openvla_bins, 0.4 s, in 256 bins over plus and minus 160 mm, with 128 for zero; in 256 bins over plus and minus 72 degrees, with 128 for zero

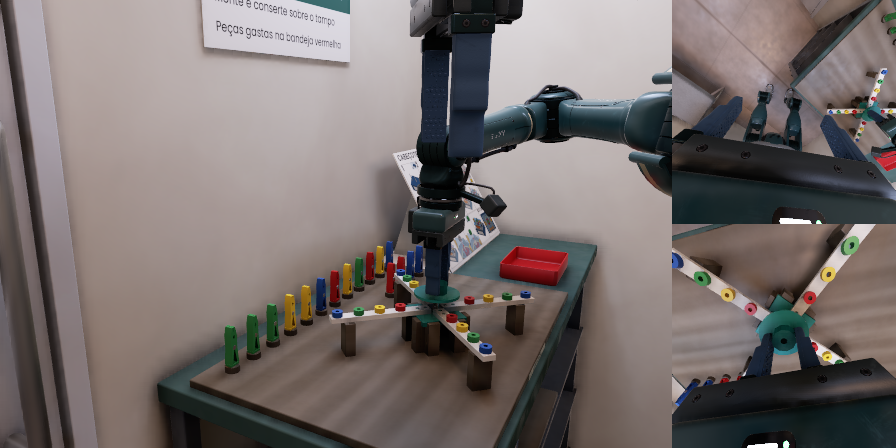R 156 90 815, 0 97 23, -48 21 -85, 30. L 83 -68 393, 1 97 23, 1 -23 97, 110. Base. Camera 387, -1 -97 -23

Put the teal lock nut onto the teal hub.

127 135 130 128 128 128 0 128 128 128 128 128 128 255 128 128 128
